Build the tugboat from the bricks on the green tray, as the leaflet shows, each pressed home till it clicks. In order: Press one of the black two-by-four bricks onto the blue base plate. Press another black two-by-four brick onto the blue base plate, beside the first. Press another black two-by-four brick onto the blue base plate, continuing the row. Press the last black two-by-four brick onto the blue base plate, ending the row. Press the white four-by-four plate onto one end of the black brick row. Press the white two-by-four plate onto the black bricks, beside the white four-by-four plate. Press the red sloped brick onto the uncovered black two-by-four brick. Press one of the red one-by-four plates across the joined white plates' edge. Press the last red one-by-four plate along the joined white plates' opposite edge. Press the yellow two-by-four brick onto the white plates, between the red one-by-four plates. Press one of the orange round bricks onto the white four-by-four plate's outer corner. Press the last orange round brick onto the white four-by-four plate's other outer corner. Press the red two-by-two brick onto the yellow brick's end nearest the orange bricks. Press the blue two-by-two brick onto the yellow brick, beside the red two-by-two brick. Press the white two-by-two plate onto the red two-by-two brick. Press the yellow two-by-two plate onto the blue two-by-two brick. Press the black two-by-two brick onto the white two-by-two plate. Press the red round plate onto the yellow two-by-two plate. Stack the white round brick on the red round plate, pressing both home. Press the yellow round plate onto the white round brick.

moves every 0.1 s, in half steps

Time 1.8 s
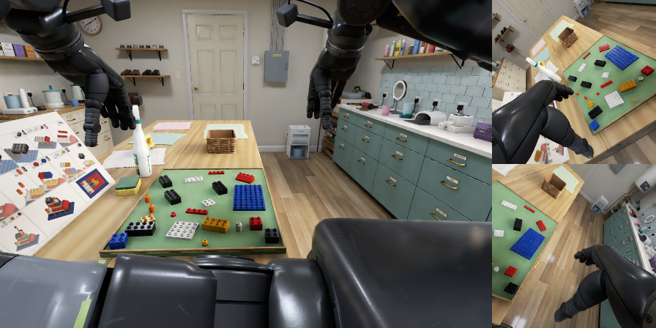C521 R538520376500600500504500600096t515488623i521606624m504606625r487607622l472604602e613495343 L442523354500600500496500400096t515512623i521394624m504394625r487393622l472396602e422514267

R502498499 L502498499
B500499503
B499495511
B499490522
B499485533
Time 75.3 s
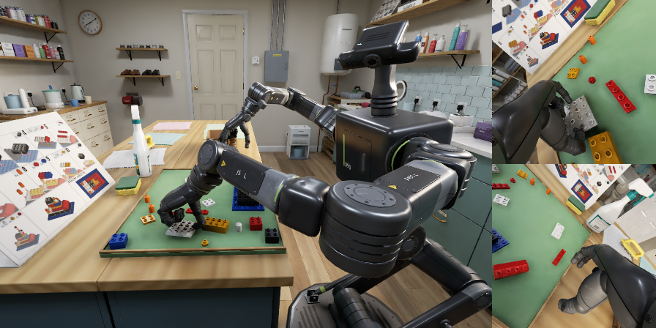C521 R491568484504600501402504479070t515504624i524589625m506590625r490540566l479539560e558528553 L461589380500600500599500485035t515487613i515419613m506456566r490459559l478459553e538544317

L525444518500498500500
L544444534500494500500m500499498r499499498l500500499
L562448550500492500500e493466514
L580460566500492500500e490466519
L590472574500492500500e486468524
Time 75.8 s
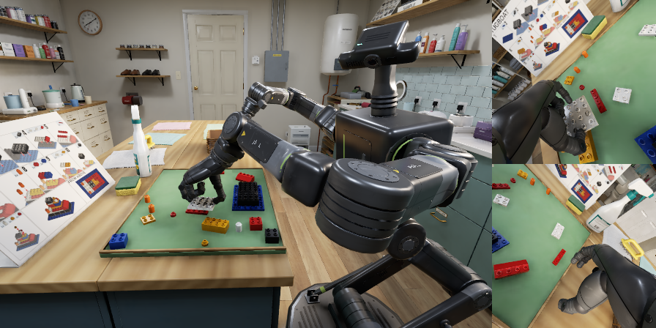C521 R491568484504600501402504479070t515504624i524589625m506590625r490540566l479539560e558528553 L475578392500600500600500490035t516488613i515420613m506455563r490458557l478459552e538537319

L595486577500490500500
L595494577500490500500
L590504574500492497500
L582510567500492497500
L567512553
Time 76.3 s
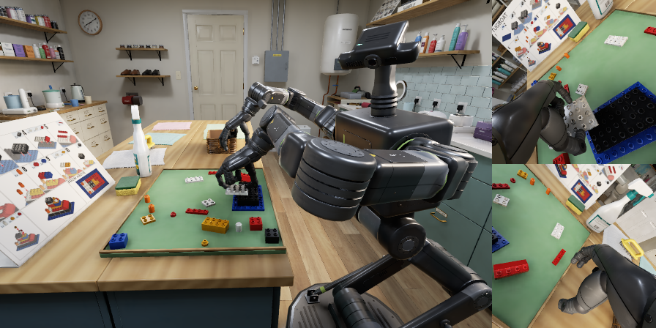C521 R491568484504600501402504479070t515504624i524589625m506590625r490540566l479539560e558528553 L496578411500600500600500498035t516488613i515420613m506455563r490458557l478459552e531533330

L554512541500494500500e480494542
L539514528t499492499i501507499m500500499r500499499l500499499e486498530
L524512516e491500520
L511506507
hold
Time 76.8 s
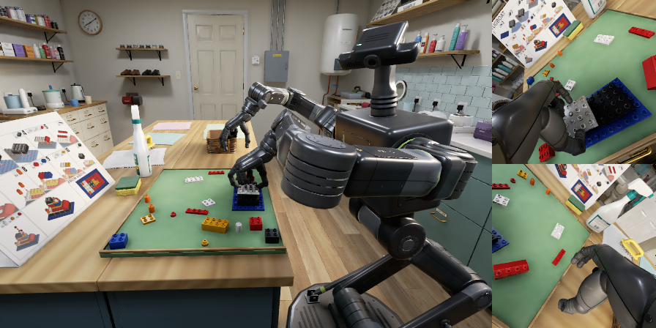C521 R491568484504600501402504479070t515504624i524589625m506590625r490540566l479539560e558528553 L503581416500600500600500500035t515487613i516419613m506455562r490457556l478458551e528533336

hold
L502508499
L503516500500498500500
L501520502
L500514503
L503506500
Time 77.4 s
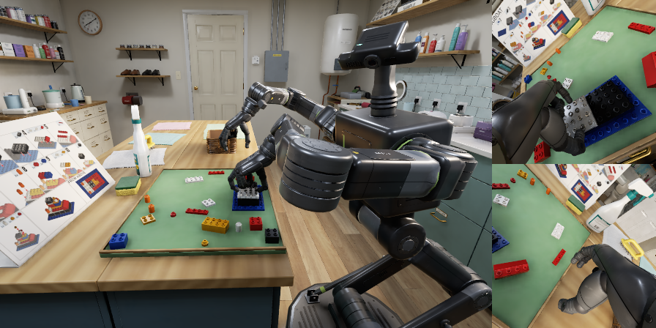C521 R491568484504600501402504479070t515504624i524589625m506590625r490540566l479539560e558529553 L502584417500600500600500501035t514487613i516419613m506455562r490457556l478458551e527535337

L507502499
L503502497
L499500496
L501500494
L505502493
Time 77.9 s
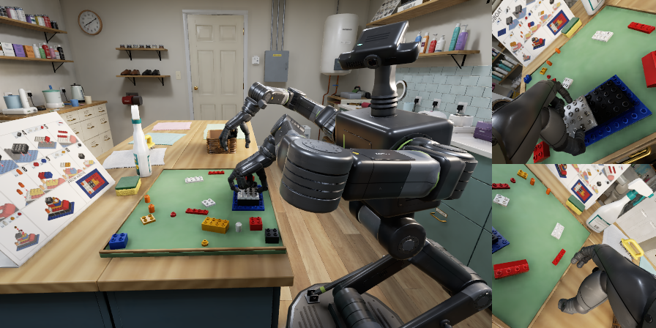C521 R491568484504600501402504479070t515504624i524589625m506590625r490540566l479539560e558529553 L503584417500600500600500501035t515487613i516419614m506455562r490457556l478458551e527535337

L502502493
L498502494
L499502496
L503504497
L504506499
L504508499
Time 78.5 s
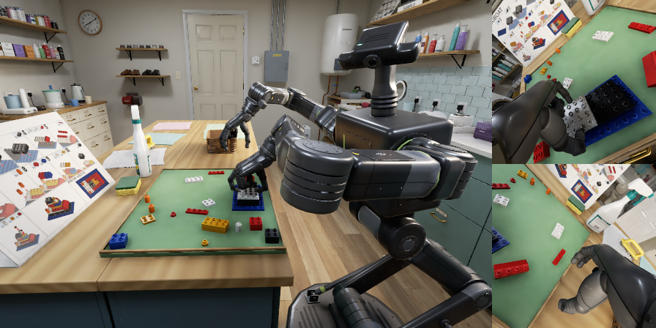C521 R491568484504600501402504479070t515504624i524589625m506590625r490540566l479539560e558528553 L503585417500600500600500501035t515488613i516419613m506455562r490457556l478458551e527535337

L503510497
L503514497
Lt501493499
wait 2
L503508497t501496500i500504500
L503504497t500499500i500500501
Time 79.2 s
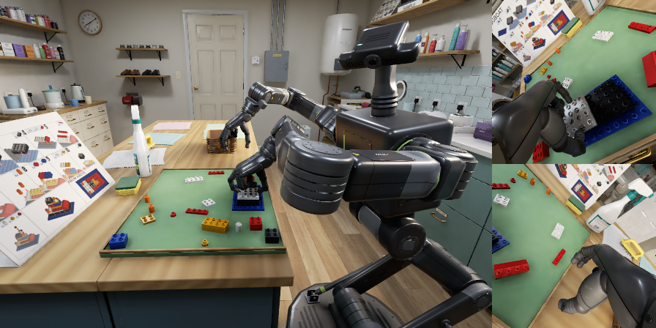C521 R491568484504600501402504479070t515504624i524589625m506590625r490540566l479539560e558528553 L503585417499600500600501501036t515488612i516419613m506455562r490457556l478458551e527536337

L503502497t500501502i500499502
L503498497t500502503i500498503
L503492497t500503505i500497505
L503486497t500502505i500498505
L503476497t500502505i500497506
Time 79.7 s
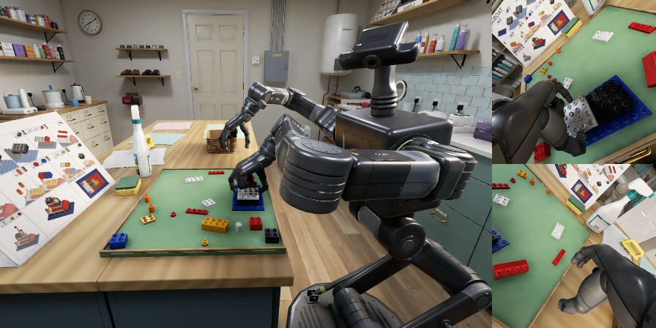C521 R491568484504600501402504479070t515504624i524589625m506590625r490540566l479539560e558529553 L503584416500600500600500501041t515491617i515416618m506455562r490457556l478458551e527535337

L503472497m500501503r500501502l501501502
L502478499i500498501m500501506r500501504l500501502e503482500
Lm500500507r501503505l501502505
Lt500502500m500500506r500501506l501503504
Lm500500505r500500504l501502505
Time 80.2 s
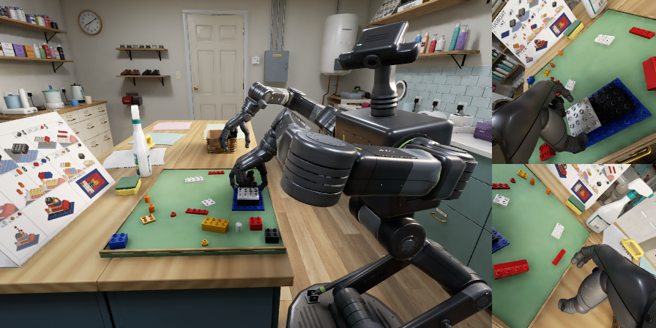C521 R491568484504600501402504479070t515504624i524589625m506590625r490540566l479539560e558529553 L503580416500600500600500501043t515492620i515413621m506456570r490460562l478460555e528532337

Lm500501504r500499503l500501504
L502500499t500496495i499506492r500500503l500500503
L502502499t501489486i500511486
L502504499500500497500t501488487i501511488
L502506496t501491492i502509495
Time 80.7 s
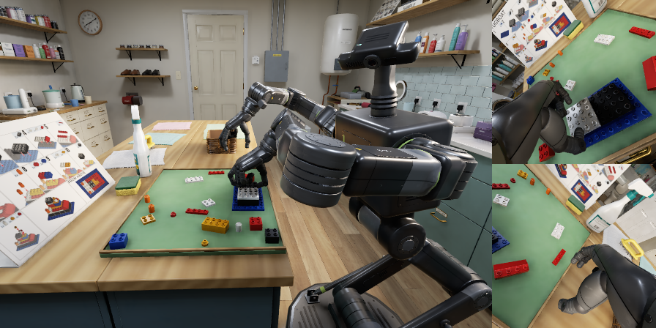C521 R491568484504600501402504479070t515504624i524589625m506590625r490540566l479539560e558529553 L503581416500600500600500501028t516483609i516424609m506457574r490459566l478461560e528533337

L502506496t501492498i501506499
L502506496502500499500t502491500i501505500
L500506497500500497500t501493500i500505500
L500506497t499504499i500502499
L502508499500500497500t500502499i501505499m500500498r500500498l501499498
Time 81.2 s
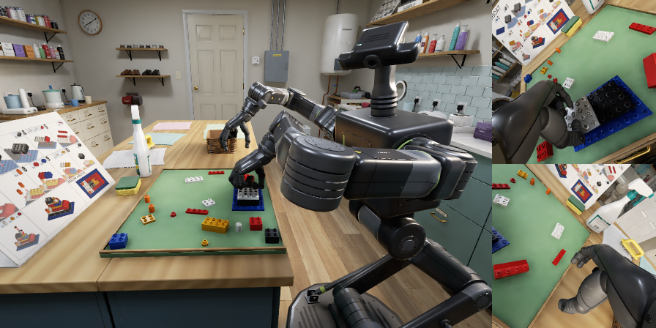C521 R491568484504600501402504479070t515504624i524589625m506590625r490540566l479539560e558529553 L502583416503600500600497501014t517474607i517432608m506457574r490459566l478461560e528534336

L502514499500500497500t501500500i500502500m500500501r500501500l501500500
L500518497501500494500t501497500
L500518497499500493500t499500500r500500501l500500501
L502518499500500490500t499498499i500502500m500499499r500500499l500500499
L503522497500500487500t500496499i500504500m500500497r500500497l500500498
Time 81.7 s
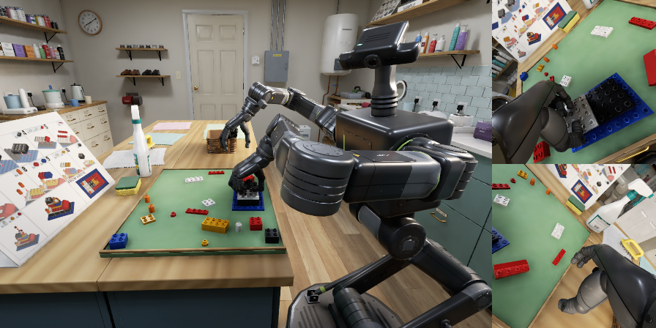C521 R491567484504600501402504479070t515504624i524589625m506590625r490540566l479539560e558528553 L502585416507600500600493501013t517474606i518436605m506457574r490460566l479461559e528536336

L504526499501502486500t501495498m500500497l501500497
L504528499500502484500t501497499i500502502m500500497r500500497
L504528499498500494500t501497499i500502502m500500497r500500497l501500497
L507528499497500513500m500500497r500500497
L510528500497500528500t501499500i500501503m500500497r500500497l500500498
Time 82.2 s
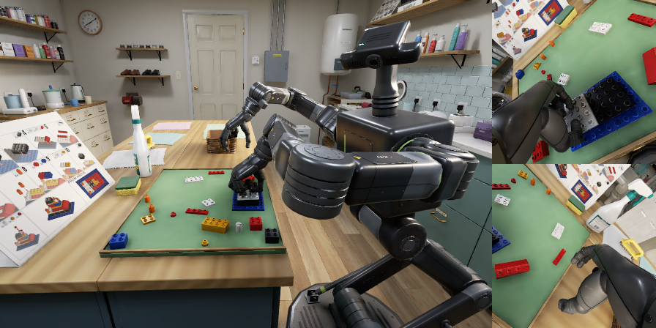C521 R492567484504600501402504479070t515504624i524589625m506590625r490540566l479539560e558529553 L502586416508600501600492501009t517471605i518438605m506457569r490460561l479461555e528537336

L509526498498500535500t501501500i500500502m500500497r500499498l500499498e497506505
L506524498499500521500t501502501m500499498l500499499e498504504
L502524499499500493500i500500501m500500501r499498501l500499501e499508498
L499524498499500477500t500504504m500500502r499499502l500500502e499510498
Li500499501m500500503r500500503l500500502
